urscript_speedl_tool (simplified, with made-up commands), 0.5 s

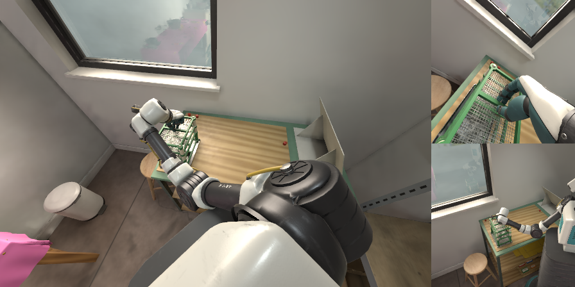R -207 521 513, -2 100 2, 24 -1 97, 6, tips 14 36 125, 24 57 126, 7 57 126, -10 42 58, -22 41 52. Base. Head -40 52. Camera 754, 0 78 62, 100 0 0

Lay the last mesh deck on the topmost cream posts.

speedl(in_tool([0.000, 0.000, 0.010, 0.00, 0.00, 0.00]), a=5)
rq_move(242)
set_thumb([-0.001, -0.020, 0.006])
set_index([0.002, 0.010, 0.003])
set_middle([0.001, 0.013, 0.006])
set_ring([0.000, 0.000, 0.000])
set_little([0.000, 0.000, 0.000])
set_base([0.000, 0.000, 0.000])
set_head([0.00, 0.00])
